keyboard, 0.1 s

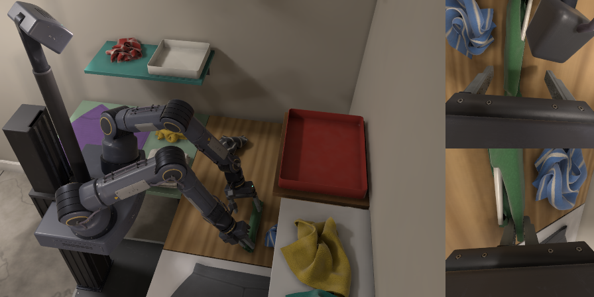R 75 1382 876, 60 79 -14, 77 -62 -17, 13. L 71 1344 1023, 31 91 -28, -90 37 21, 90. Base. Camera 2154, -1 70 72, 100 2 0

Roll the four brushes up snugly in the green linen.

R> x6
